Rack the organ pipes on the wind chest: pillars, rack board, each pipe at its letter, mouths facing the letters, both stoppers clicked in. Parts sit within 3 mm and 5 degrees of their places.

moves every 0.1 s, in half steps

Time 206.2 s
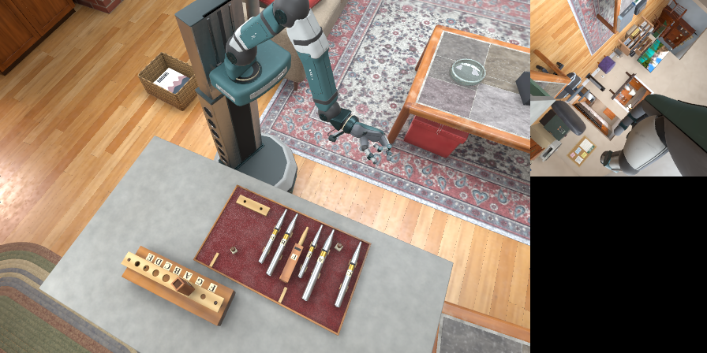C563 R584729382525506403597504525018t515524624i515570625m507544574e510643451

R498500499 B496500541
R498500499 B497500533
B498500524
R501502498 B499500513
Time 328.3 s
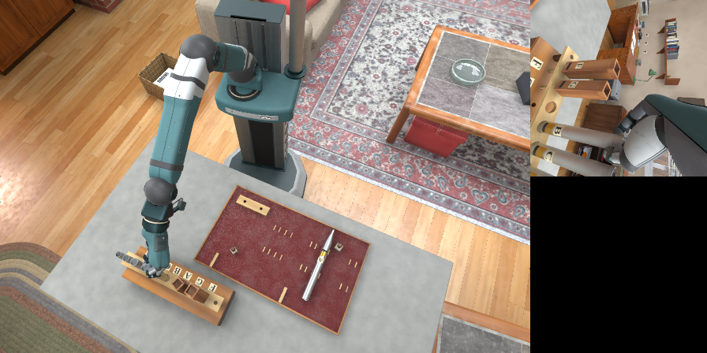C563 R409717291439574472541500409009t515531624i516564625m506545563e451644410

R501504503487488523500
R499502502491492518500
R499502502495494513500
R500502500497496507500
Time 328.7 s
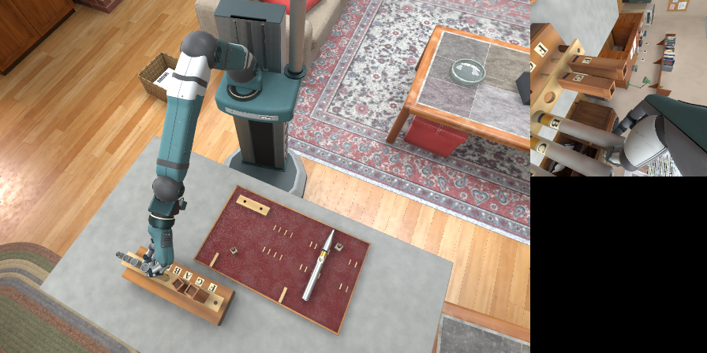C563 R408718292431561461549500413009t515531624i516564625m506545563e451643412

hold
hold
hold
Rt500504499i500497499
Rt501500500i500499500
Rt500498500i500501500
Ri500501500
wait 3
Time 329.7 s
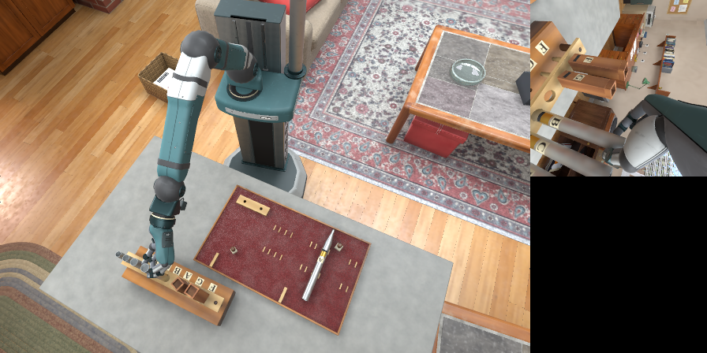C563 R409718291430560460550500413012t515528624i515566625m506545563e451643411

R514488509500498500500
R532476517500496500500
R555480519500492500500
R573494515503490499500t500499500m500499503
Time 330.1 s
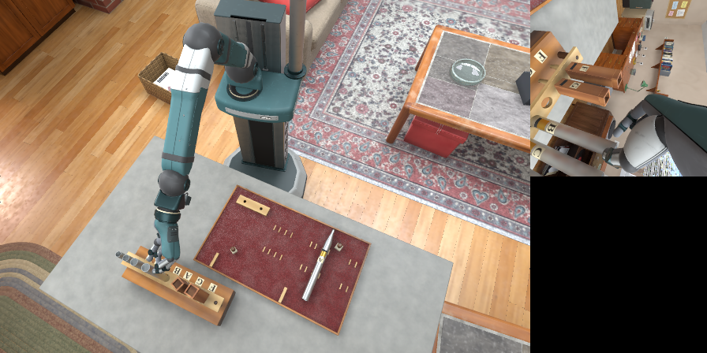C563 R415714294432559458553500415012t515529624i515566625m506545563e454639415

R591522503505486498500m500499507
R606548491508484497500i500501500m500498507
R615562484508482497500t500499500m500498504
R617564485508482497500m500500505
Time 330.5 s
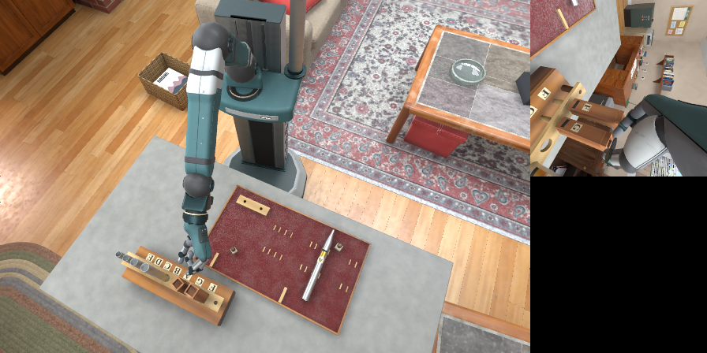C563 R436723293438563453562503422012t515528624i515567625m506542569e460640413

R617562485508482497500m500501504
R617560485508482497500
R619560485510482497500
R619562485509482499500m500501501
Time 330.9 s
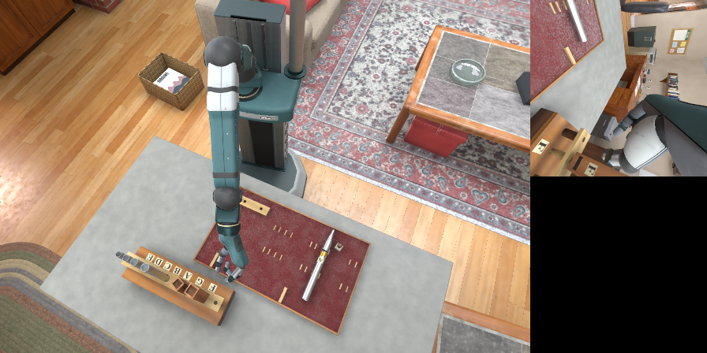C563 R460736290445567450572506431013t515527624i515567625m507543573e467645406

R619562485507482498500
R619562485507482498500
R617560485507482498500
R616560486509484499500
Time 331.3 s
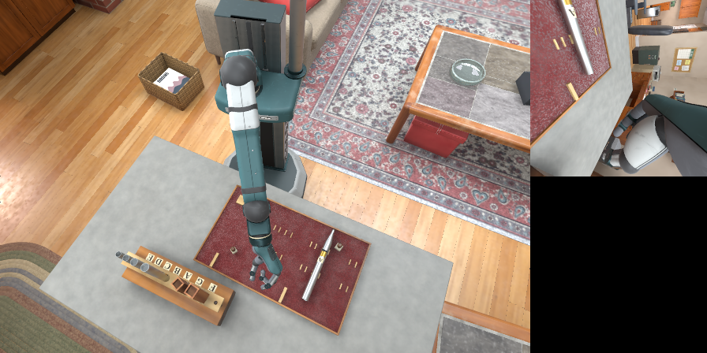C563 R485749286452570447580510441013t515527624i515567625m507544574e476654399

R618560487509484499500
R618560487507484498500
R609556488506486500500
R596548489506488500500
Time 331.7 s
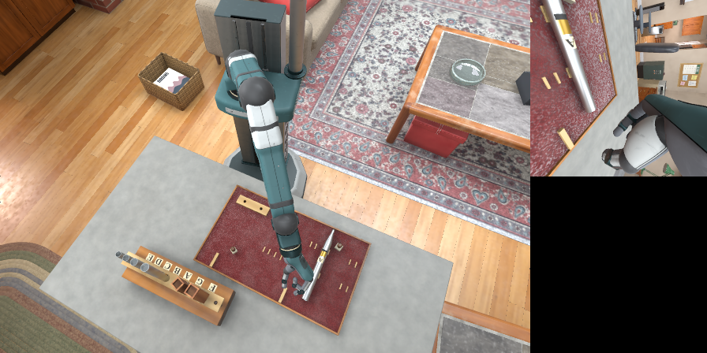C563 R509762283459574446586513451013t515527624i515567625m507544574e486666392

R574536492504490500500
R551524496
R528512500500496500500
hold
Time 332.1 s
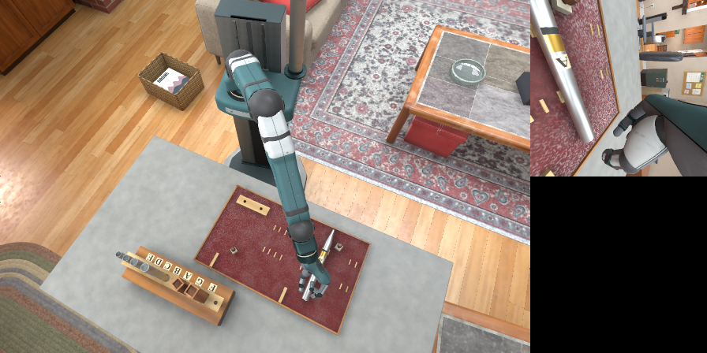C563 R520768282461575446588514456013t515527624i515567625m507544574e491673390

R502500501
hold
R502502501t500497500i500502500
R502516501
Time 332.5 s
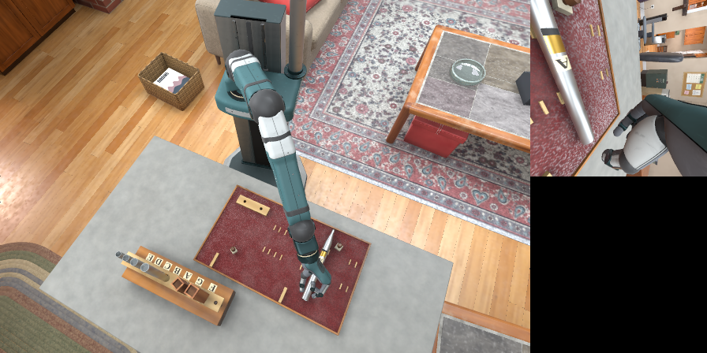C563 R520768282461575446589514456015t515526624i515568625m507544574e491673390

R500532500
R500542500
R500542500
R501538503
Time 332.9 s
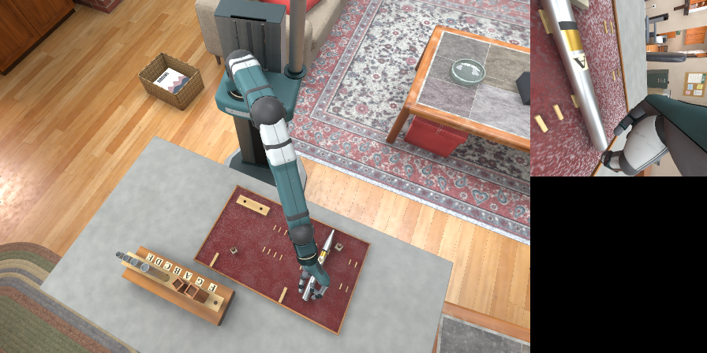C563 R520777282461575446589514456017t515524624i515569625m507544574e492678388

R499532502
R499528502
R500524500
R500516500
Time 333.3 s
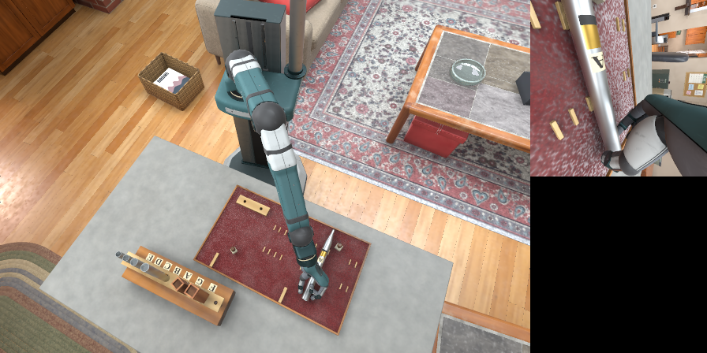C563 R520783282461575446589514456017t515524624i515569625m507544574e493683387

hold
hold
Rt500505500i499497500
Ri500497500
R500500500i500496500
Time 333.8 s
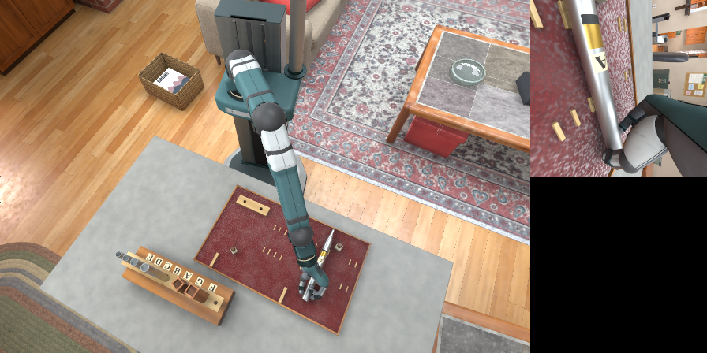C563 R520783282461575446589514456012t515528624i515567625m507544574e493683387

Rt500504500i500496500
Rt500499500i500499500
Rt501503499i501498499
Rt501507498i501494498m500500497
Rt501510498i501491498
Rm500500497
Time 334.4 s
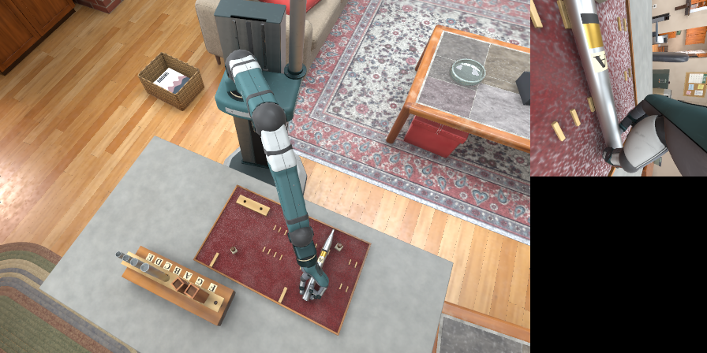C563 R520783282461575446589514456010t515529624i515565625m507544573e493683387

Rm500500497
Rt500510498i501491498m500500497
Rm500500497
Rm500500497
R500498500
R500488500501502498500t501509497m500500497
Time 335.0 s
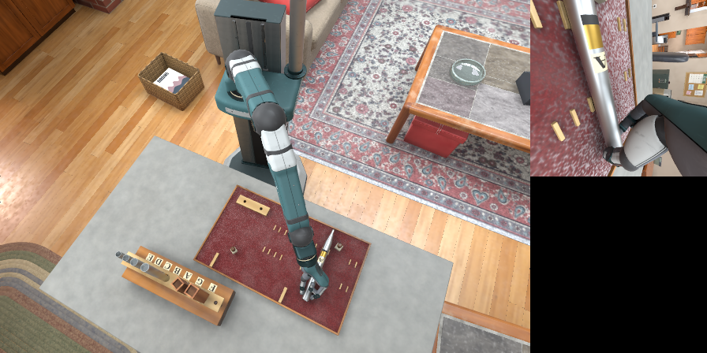C563 R520783282461575446589514456010t515530624i515565625m507544567e493683387

R500476500499502497500
R499462502497502497500i502490497m500500497
R499454502497502497500
R500436504498504495500
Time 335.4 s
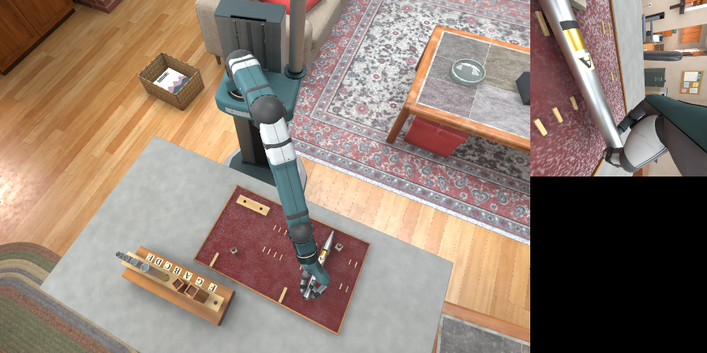C563 R520774282462575445588511454010t515530624i516565625m507544563e492678388

R502422507498504495500
R503414510491500496500
R504418512484498496500
R503428514477494498500
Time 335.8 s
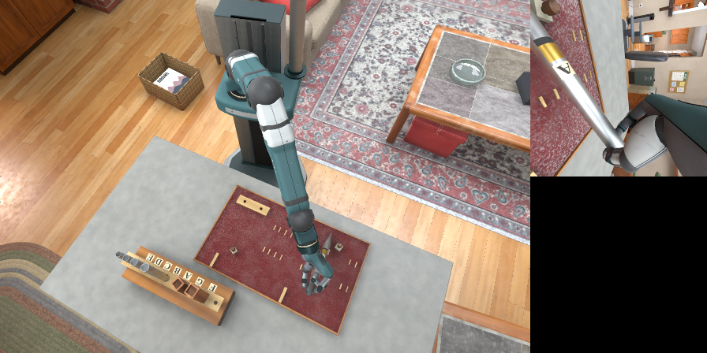C563 R521759284465572441588505453010t515530624i516564625m507544563e491665394

R503438516470492499500
R504444517465490502500
R504448517463490503500
R504452517464490505500
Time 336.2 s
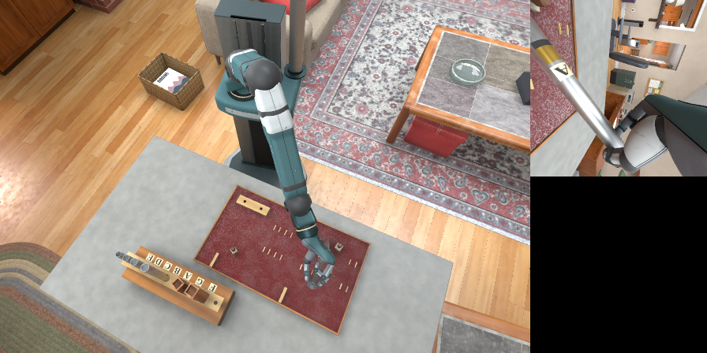C563 R523744287469552421592494460010t515530624i516564625m507544563e490657400

R506454519465490508500
R506456519465492508500
R507460520464492510500
R507464520466492511500
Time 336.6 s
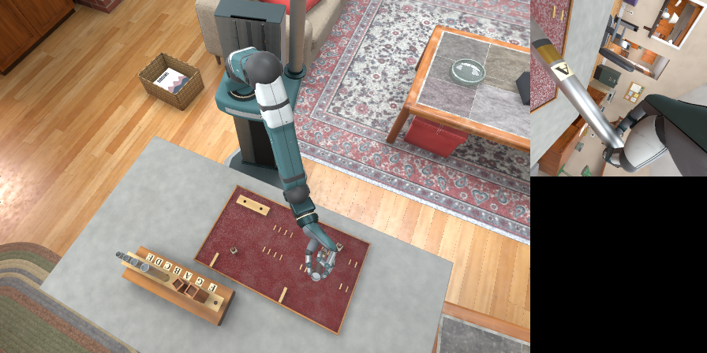C563 R524735290472531409594491468010t515530624i516564625m507544563e490653403

R507466520467494513500
R505466515466496515500
R503466510466498515500
R500466504466500515500
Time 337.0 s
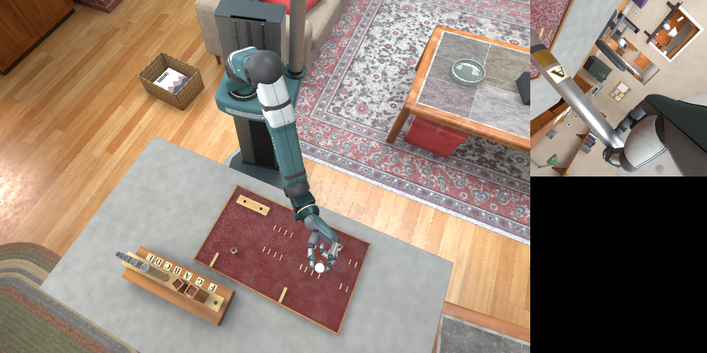C563 R526727294473505404596494473010t515530624i516564625m507544563e491653403

R500466500466500517500
R501464498468502516500
R501466498471504515500
R498474499476504512500
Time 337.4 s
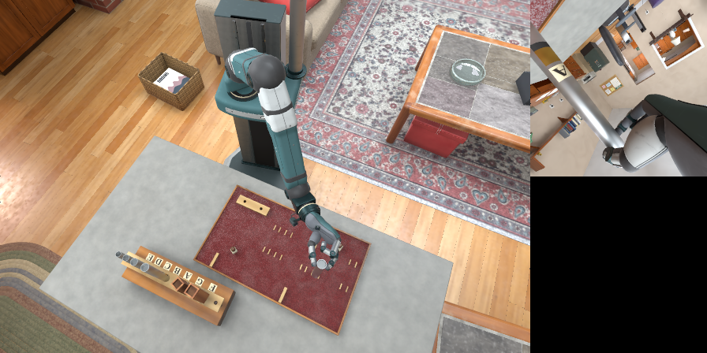C563 R526718294473478406596499472010t515530624i516564625m507544563e492655402

R498482499482502508500
R500490500
hold
hold
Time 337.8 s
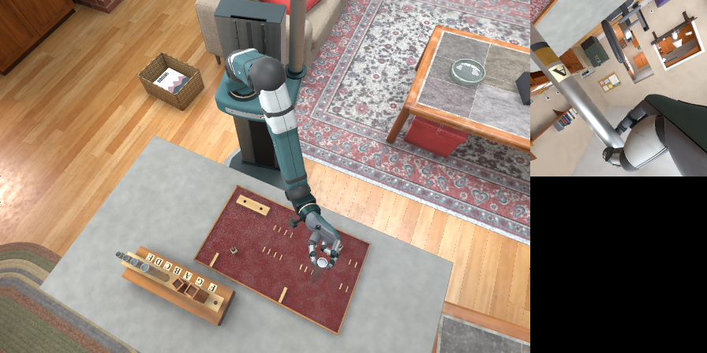C563 R526716294473472408596500472010t515530624i516564625m507544563e493656401

hold
R487492501500502500500
R473482503500504500500
R460472504500506500500
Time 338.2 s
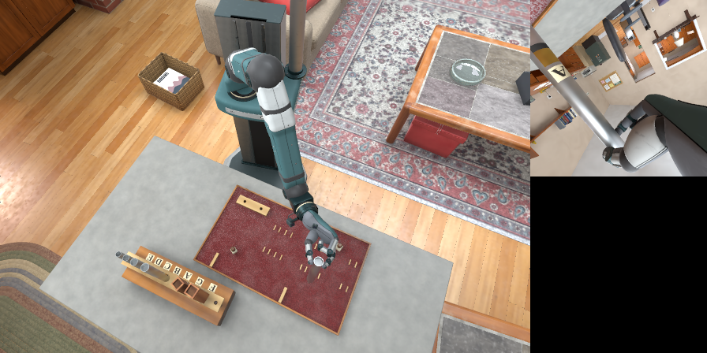C563 R522713294471472409595500470010t515530624i516564625m507544563e491655402

R449466504500508500500
R436458506501510498500
R424450508503512499500
R414444508503514499500
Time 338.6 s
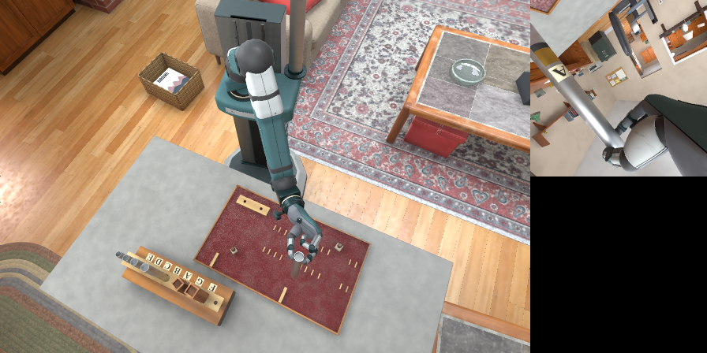C563 R508704296465473411593500463010t515530624i516564625m507544563e485647407

R407444508501514498500
R401454507501516498500
R395466507501518498500
R390480507503518499500
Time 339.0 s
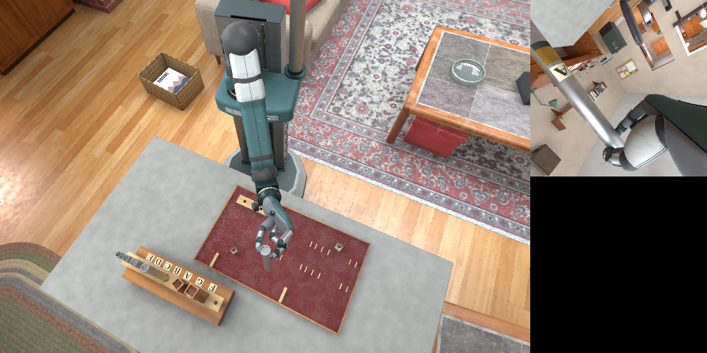C563 R487695298454474415588499453010t515530624i516564625m507544563e477639414

R389488509503518499500
R389492509501520498500
R388492509501520498500
R388492509501520498500
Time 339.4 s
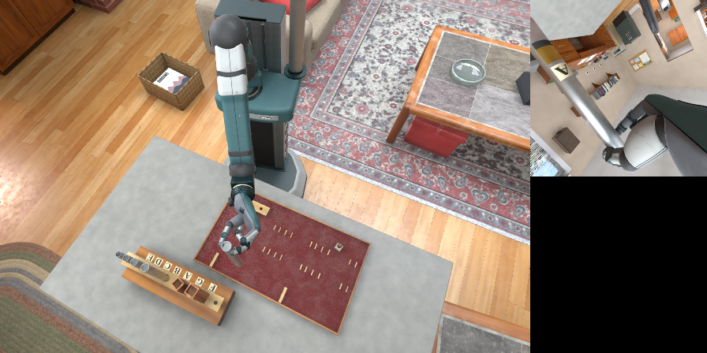C563 R464694300443476422581499441010t515530624i516564625m507544563e470637417

R388492509501520498500
R388492509501520498500
R388492509503520499500
R389492509503520499500
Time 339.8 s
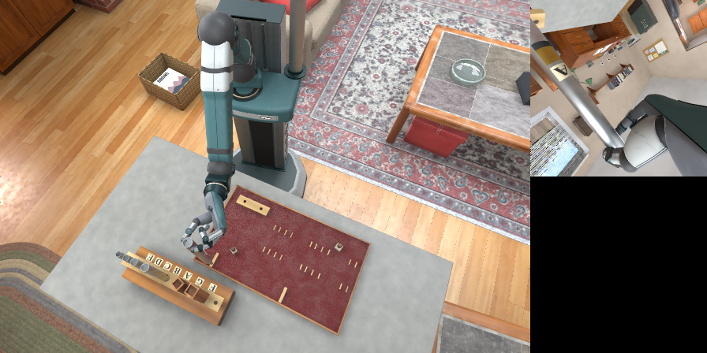C563 R441692302432477430572499431010t515530624i516564625m507544563e463636419

R393492504501518498500
R407496486501516498500
R425502465500512500500
R451506456
